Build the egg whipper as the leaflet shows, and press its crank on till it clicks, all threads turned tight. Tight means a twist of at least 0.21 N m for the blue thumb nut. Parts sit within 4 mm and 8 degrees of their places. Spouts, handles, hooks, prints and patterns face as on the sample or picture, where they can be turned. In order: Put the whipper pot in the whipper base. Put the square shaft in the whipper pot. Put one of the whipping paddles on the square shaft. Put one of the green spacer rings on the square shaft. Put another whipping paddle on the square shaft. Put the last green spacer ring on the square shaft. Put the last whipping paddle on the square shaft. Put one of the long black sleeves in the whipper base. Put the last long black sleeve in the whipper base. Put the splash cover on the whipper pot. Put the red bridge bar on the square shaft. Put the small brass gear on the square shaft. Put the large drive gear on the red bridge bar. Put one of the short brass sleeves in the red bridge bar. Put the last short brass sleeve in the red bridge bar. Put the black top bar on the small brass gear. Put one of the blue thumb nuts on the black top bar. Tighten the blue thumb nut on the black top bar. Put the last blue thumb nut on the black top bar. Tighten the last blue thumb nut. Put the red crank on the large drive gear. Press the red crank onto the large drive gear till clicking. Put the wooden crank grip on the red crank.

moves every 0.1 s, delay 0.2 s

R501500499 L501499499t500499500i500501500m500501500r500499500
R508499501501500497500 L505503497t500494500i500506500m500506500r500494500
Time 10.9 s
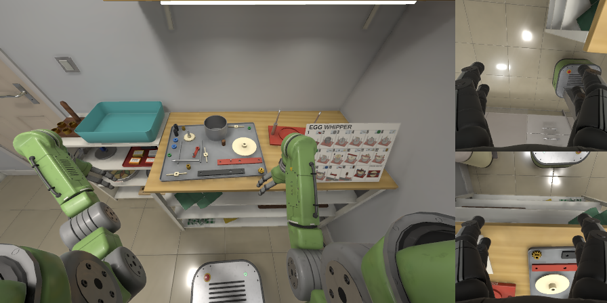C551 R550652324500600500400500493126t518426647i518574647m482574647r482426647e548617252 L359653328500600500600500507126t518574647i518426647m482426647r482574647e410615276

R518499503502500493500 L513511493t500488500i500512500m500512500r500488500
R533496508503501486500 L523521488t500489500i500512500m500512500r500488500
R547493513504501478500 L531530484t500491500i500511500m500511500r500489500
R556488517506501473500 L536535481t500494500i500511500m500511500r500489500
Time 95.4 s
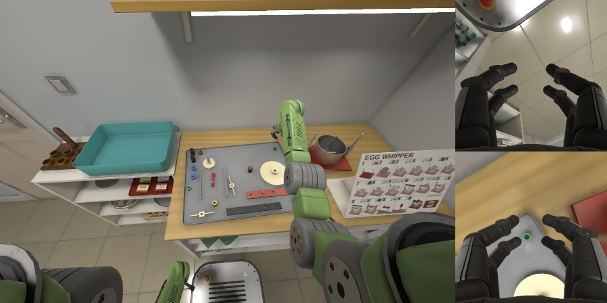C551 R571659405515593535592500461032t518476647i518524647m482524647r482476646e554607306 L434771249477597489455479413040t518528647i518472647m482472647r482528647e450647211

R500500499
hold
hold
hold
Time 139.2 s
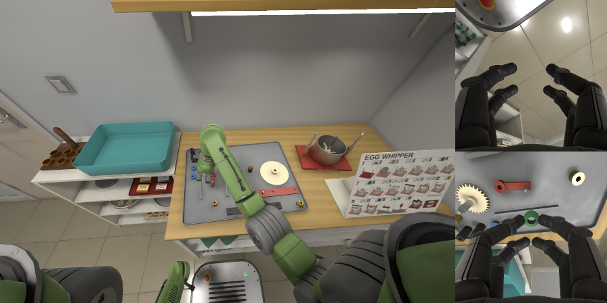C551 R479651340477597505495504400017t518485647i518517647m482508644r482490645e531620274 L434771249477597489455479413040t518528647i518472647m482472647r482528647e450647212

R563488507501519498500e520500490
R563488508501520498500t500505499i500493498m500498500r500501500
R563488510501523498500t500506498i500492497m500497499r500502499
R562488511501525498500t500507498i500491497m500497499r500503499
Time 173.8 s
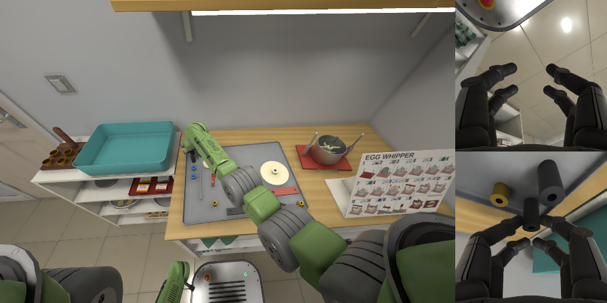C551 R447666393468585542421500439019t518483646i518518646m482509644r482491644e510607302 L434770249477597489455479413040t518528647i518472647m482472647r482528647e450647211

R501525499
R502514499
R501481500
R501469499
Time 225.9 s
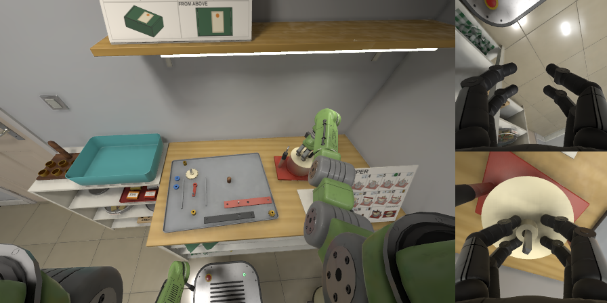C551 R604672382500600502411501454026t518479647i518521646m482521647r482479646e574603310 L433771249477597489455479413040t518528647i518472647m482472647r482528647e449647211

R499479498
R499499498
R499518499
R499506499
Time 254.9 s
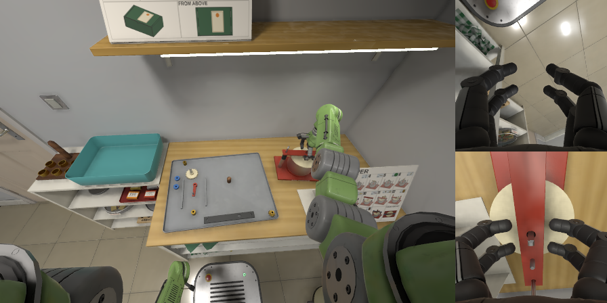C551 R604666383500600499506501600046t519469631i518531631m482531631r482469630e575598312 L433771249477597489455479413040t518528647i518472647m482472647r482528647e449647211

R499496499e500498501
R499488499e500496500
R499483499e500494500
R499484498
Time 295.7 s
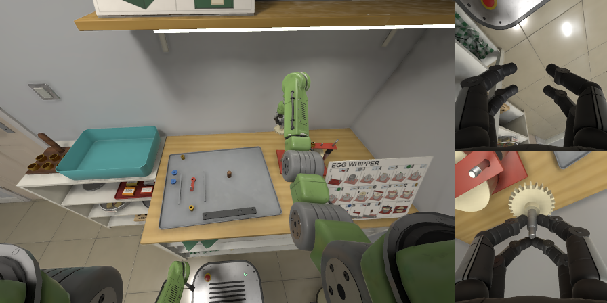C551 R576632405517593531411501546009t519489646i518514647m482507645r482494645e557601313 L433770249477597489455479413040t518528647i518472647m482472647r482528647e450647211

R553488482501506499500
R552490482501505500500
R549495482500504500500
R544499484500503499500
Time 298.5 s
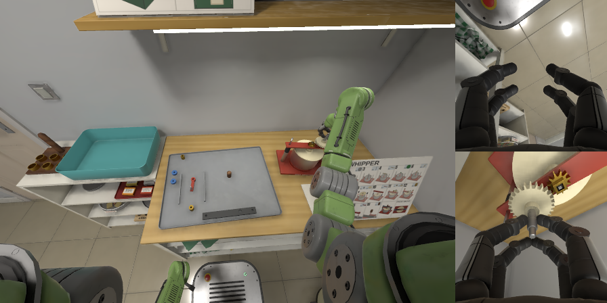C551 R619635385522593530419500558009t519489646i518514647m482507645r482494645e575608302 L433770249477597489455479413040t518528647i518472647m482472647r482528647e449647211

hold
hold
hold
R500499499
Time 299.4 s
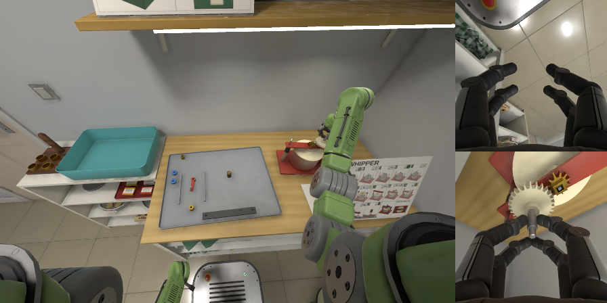C551 R619636385522593530419500558009t519489646i518514647m482507645r482494645e575608302 L433770249477597489455479413040t518528647i518472647m482472647r482528647e449647211

R499498499
hold
R499499498
R499503498
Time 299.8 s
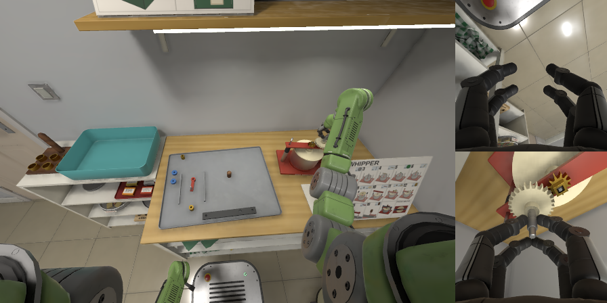C551 R619636385522593530419500558009t519489646i518514647m482507645r482494645e575608302 L433770249477597489455479413040t518528647i518472647m482472647r482528647e449647211

hold
hold
hold
hold
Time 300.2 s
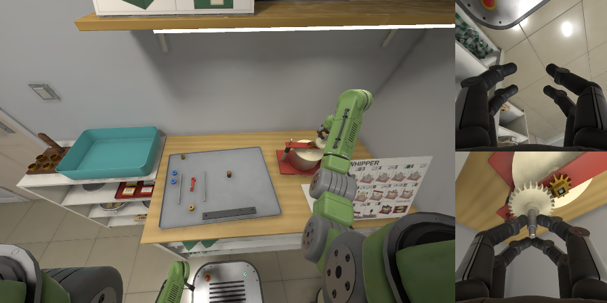C551 R619637385522593530419500558009t519489646i518514647m482507645r482494645e574609302 L433770249477597489455479413040t518528647i518472647m482472647r482528647e449647211

R499499499500501500500
R499499498500502500500
hold
R500500498
R500502499
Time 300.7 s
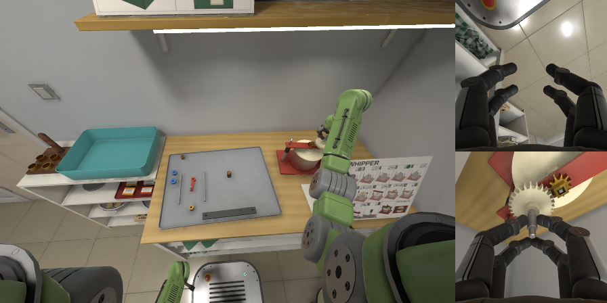C551 R619637385523593530420500559009t519489646i518514647m482507645r482494645e574609302 L433770249477597489455479413040t518528647i518472647m482472647r482528647e449647211

R499502499
R499501499
R499497498
R499495498
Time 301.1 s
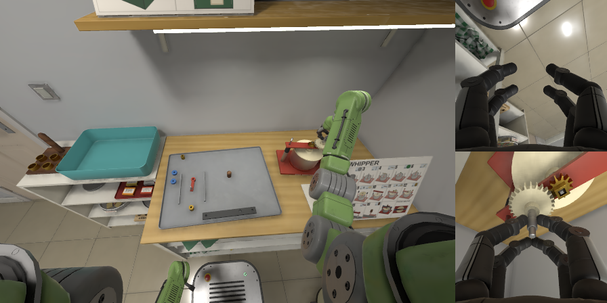C551 R619638385522593530420500559009t519489646i518514647m482507645r482494645e574610302 L433770249477597489455479413040t518528647i518472647m482472647r482528647e449647211

hold
R499499499
R499502499
R499503499
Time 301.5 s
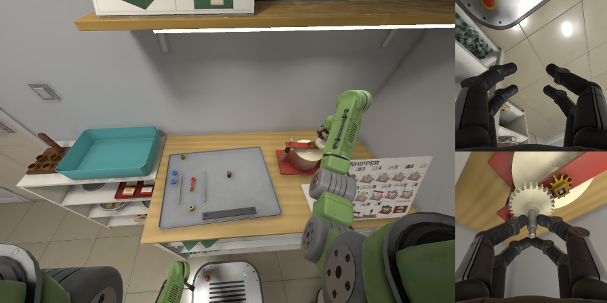C551 R619638385523593530420500560009t519489646i518514647m482507645r482494645e574609302 L433770249477597489455479413040t518528647i518472647m482472647r482528647e449647211

hold
hold
hold
R499499498
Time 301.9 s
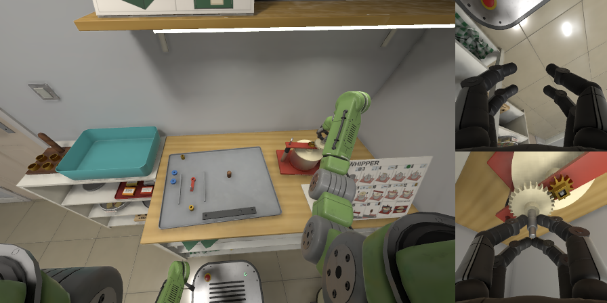C551 R619639385523593530420500560009t519489646i518514647m482507645r482494645e574610302 L433770249477597489455479413040t518528647i518472647m482472647r482528647e449647211

R499500499
hold
R499501499t500505498i500493498m500496499r500503499
Rt500502499i500498499m500499499r500501499
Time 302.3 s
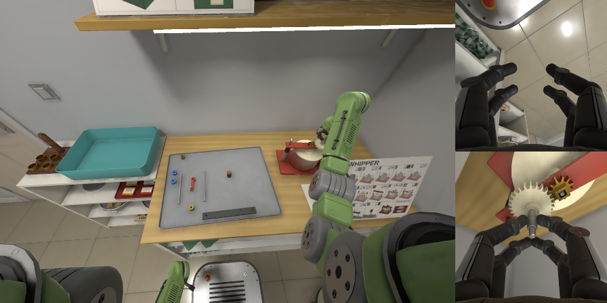C551 R619639385523593530420500560009t519489646i518514647m482507645r482494645e574610302 L433770249477597489455479413040t518528647i518472647m482472647r482528647e449647211

Rt500499500i500501500m500501500r500499500
Rt500499500i500501500m500502500r500499500
Rt500498500i500502500m500502500r500498500
Rt500498500i500502500m500503500r500497500
Rt500495500i500505500m500507501r500492501
Rt500495500i500504500m500508501r500491501
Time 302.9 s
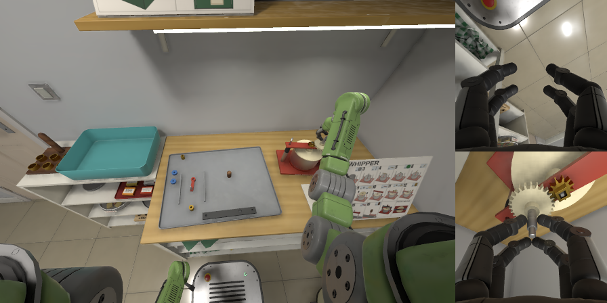C551 R619640385523593530420500560015t519487646i518517647m482509645r482492645e574610302 L433770249477597489455479413040t518528647i518472647m482472647r482528647e449647211

Rt500496500i500501500m500507501r500492501
Rm500505501r500495501
Rr500497501
hold
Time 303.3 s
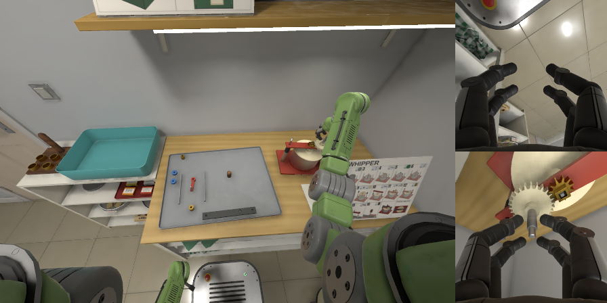C551 R619640385523593530420500560022t519482647i518519647m482517646r482482646e574610302 L433770249477597489455479413040t518528647i518472647m482472647r482528647e449647211

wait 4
R499499500
hold
hold
hold
R498489498t500495500i500505500m500506500r500494500e501499503 Le500500501
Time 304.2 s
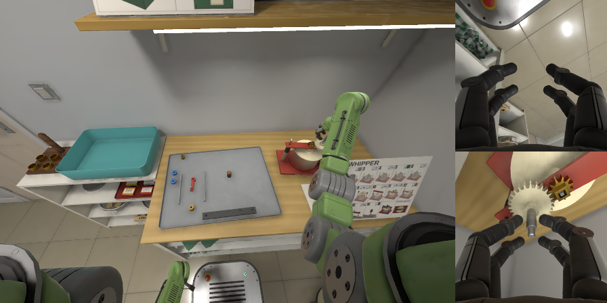C551 R619640385523593530420500560022t519481647i518519647m482518646r482482647e574610302 L433770249477597489455479413040t518528647i518472647m482472647r482528647e449647211

R495479496
R481474492500498500500
R466477486499496500500t500498500m500502500r500498500
R454486481498495500500
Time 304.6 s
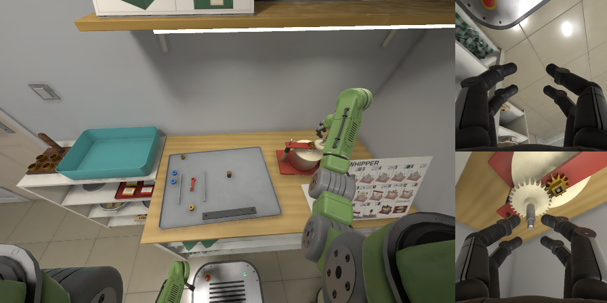C551 R616633384522593530419500559031t519477647i518523647m482523646r482476647e573609302 L433770249477597489455479413040t518528647i518472647m482472647r482528647e449647211

R450496479498495500500
R449505479497494500500
R449510479497493501500
R449512479497491501500
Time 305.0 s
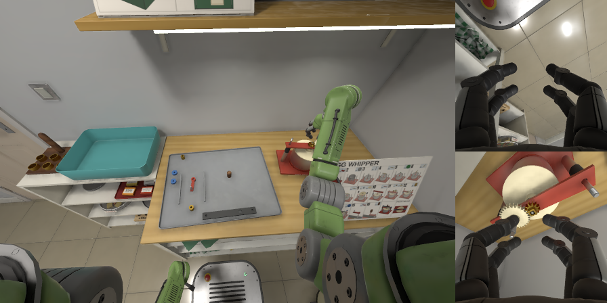C551 R597631376521593530415502552032t519476647i518524647m482524647r482476647e564614296 L433770249477597489455479413040t518528647i518472647m482472647r482528647e450647211

R450513479496490501500
R450513480496489500500
R449513480496488500500e481511481
R449513479496487501500e482509480
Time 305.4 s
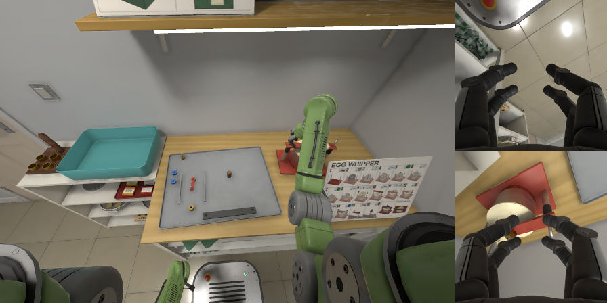C551 R576636368517594529409504540032t519476647i518524647m482524647r482476647e555619287 L433770249477597489455479413040t518528647i518472647m482472647r482528647e450647211

R449513479496486501500e484506480
R450513479496485501500e485504480
R450514480496484501500e487500478 Le500499501
R451514480496483501500
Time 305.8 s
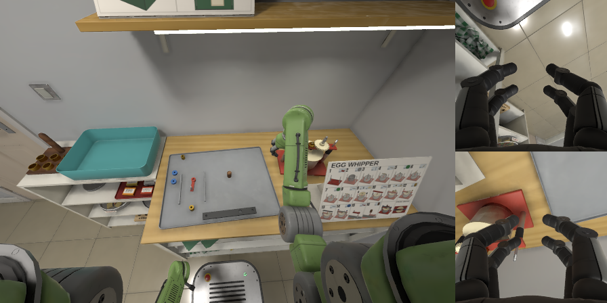C551 R555642360511596527402506521032t519476647i518524647m482524647r482476647e548623278 L434771249477597489455479413040t518528647i518472647m482472647r482528647e450647212

R451513479496483501500
R451512479497483501500
R450513480497482502500
R450513480497483502500
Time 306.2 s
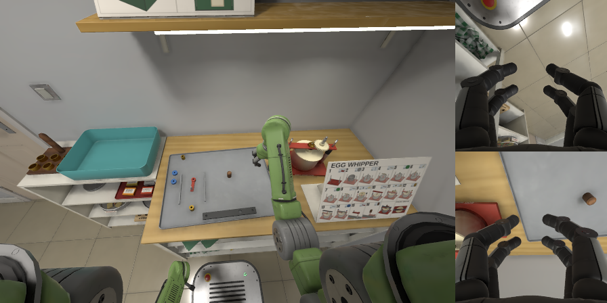C551 R535647352505597524400506497032t519476647i518524647m482524647r482476647e543624270 L434771249477597489455479413040t518528647i518472647m482472647r482528647e450647212

R451513480498484502500
R452513480498484501500
R451513480498485501500
R451513480499486502500
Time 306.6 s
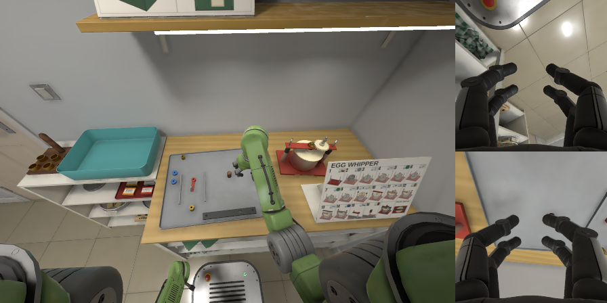C551 R514653344498598521404504473032t519476647i518524647m482524647r482476647e540626266 L434771249477597489455479413040t518528647i518472647m482472647r482528647e450647212

R451513480499487502500e490508495
R452512480499489502500e489508497
R451512480500490502500e488507499 Le500502498
R451512480500491502500e487504498
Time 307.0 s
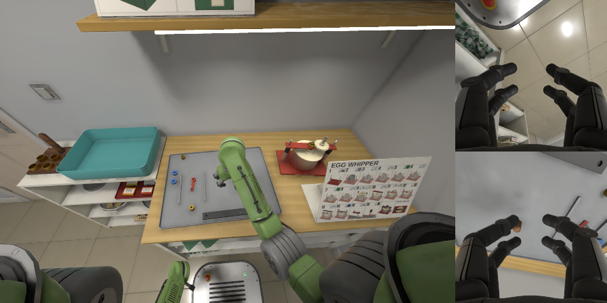C551 R493658335493598519410502456032t519476647i518524647m482524647r482476647e535628264 L434770249477597489455479413040t518528647i518472647m482472647r482528647e450647212

R452512480500492501500e485504500 Le500500502
R452513480500493501500
R452512481500494502500
R456512482500495502500
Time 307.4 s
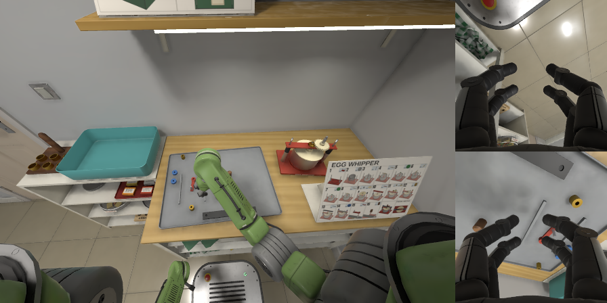C551 R473663327490598518416502446032t519476647i518524647m482524647r482476647e529630264 L434770249477597489455479413040t518528647i518472647m482472647r482528647e450647212

R461510483500496501500
R470507487500497501500
R480504491
R492502496500499501500
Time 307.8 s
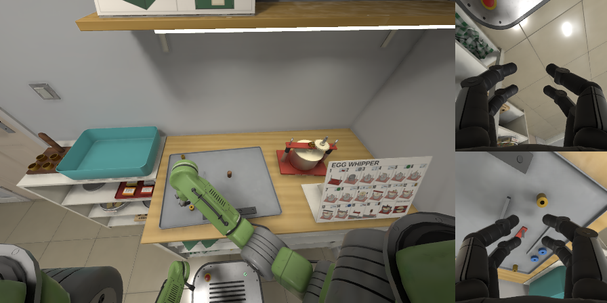C551 R456668320488598518419501441032t519476647i518524647m482524647r482476647e522629265 L434771249477597489455479413040t518528647i518472647m482472647r482528647e450647212

R498500499
hold
hold
hold
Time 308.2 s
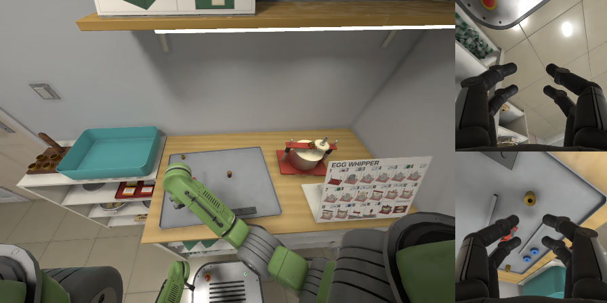C551 R453668320487598517420500440032t519476647i518524647m482524647r482476647e521629265 L434771249477597489455479413040t518528647i518472647m482472647r482528647e450647212

hold
R503500500
hold
hold
hold
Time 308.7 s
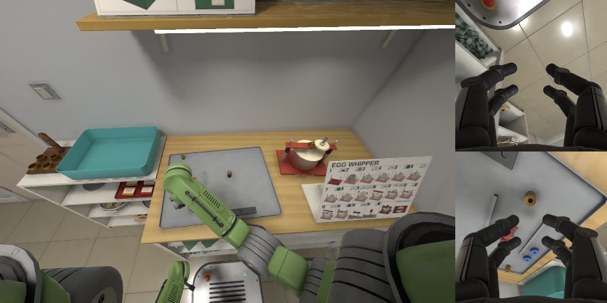C551 R454668320487598517420500440032t519476647i518524647m482524647r482476647e521629265 L434771249477597489455479413040t518528647i518472647m482472647r482528647e450647212

R501505499
R501512498
R501518498
R501520499
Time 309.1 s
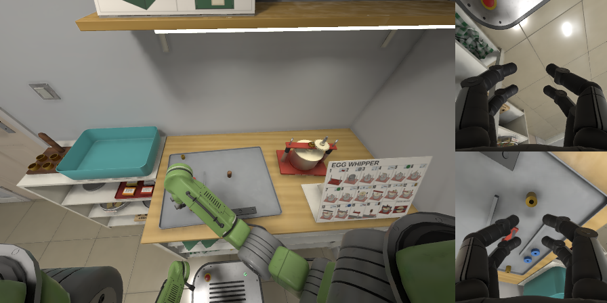C551 R454671320487598517420500440032t519476647i518524647m482524647r482476647e522630264 L434771249477597489455479413040t518528647i518472647m482472647r482528647e450647212

R500524499499500500500
R501526499
R501522499
R501515500
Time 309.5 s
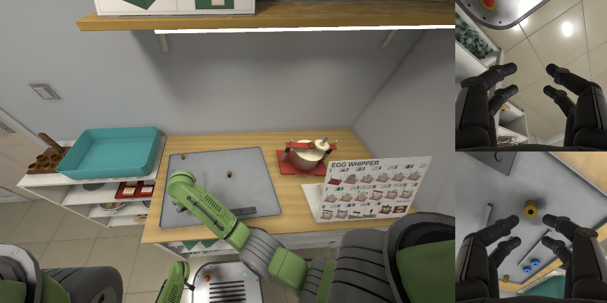C551 R454681319488598516420500440032t519476647i518524647m482524647r482476647e523633264 L434770249477597489455479413040t518528647i518472647m482472647r482528647e450647212

R501507500
hold
R501499499
Rt500503500i500496500m500497500r500503500
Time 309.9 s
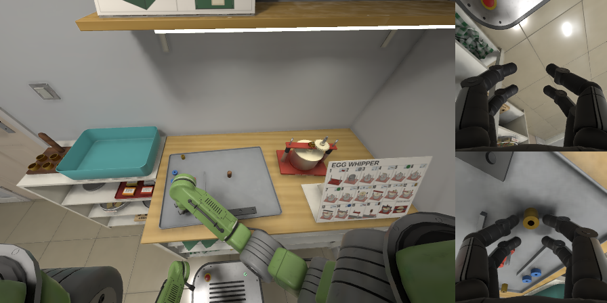C551 R454685319488598516420500440032t519476647i518524647m482524647r482476647e523634263 L434771249477597489455479413040t518528647i518472647m482472647r482528647e450647212

Rt500508500i500494500m500492500r500505500
Rt500505500m500495500r500505500
Rt500505500i500494500m500495500r500505500
Rt500504500i500495500m500495500r500505500
Ri500499500r500505500
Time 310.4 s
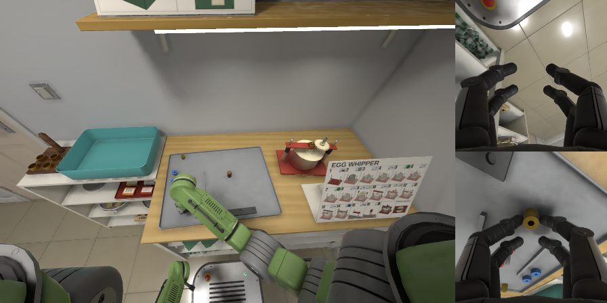C551 R454685319487598516420500440021t519482647i518519647m482518647r482481647e523634263 L434771249477597489455479413040t518528647i518472647m482472647r482528647e450647212

Rt500503499i500494498m500497499r500504499
Rt500506497i500489496m500493497r500507497
Ri500488495r500507496
Rt500508497i500487495m500493497r500507497
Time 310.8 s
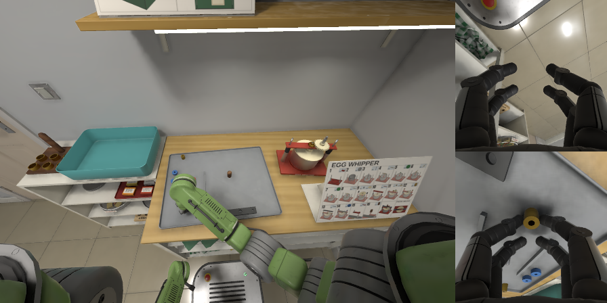C551 R454685319487598516420500440018t519483647i518518647m482513646r482486646e523634263 L434771249477597489455479413040t518528647i518472647m482472647r482528647e450647212

Ri500488496
hold
R501498499t500506498i500492498m500502501r500498501
R501493499t500505499i500494498m500504502r500496502
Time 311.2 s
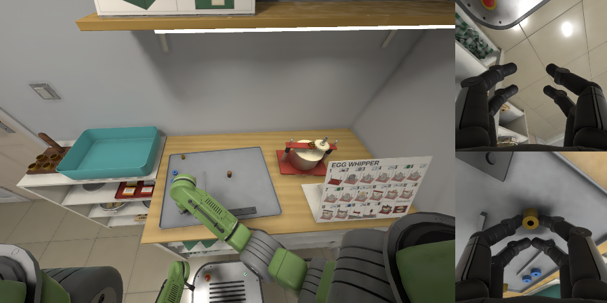C551 R454685319487598516420500440017t519483646i518517647m482507643r482493643e523634263 L434771249477597489455479413040t518528647i518472647m482472647r482528647e450647212

R500486500i500493498
R500474500
R501470499
R501497499
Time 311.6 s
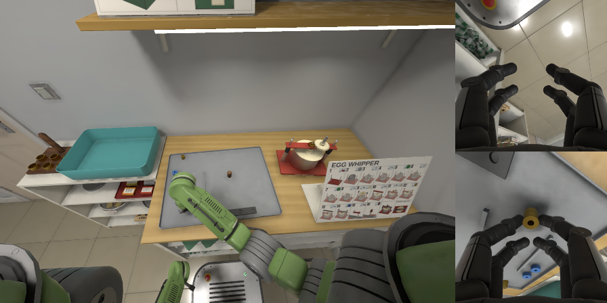C551 R454679319487598516420500440018t519483647i518517647m482511645r482489645e523633264 L434771249477597489455479413040t518528647i518472647m482472647r482528647e450647212

R501526499i500492498m500499500r500501500
R501513500t500506497i500491497m500498499r500502499
R501481500t500507498i500489497m500497499r500503499
R500470500t500508497i500488496m500496499r500503499
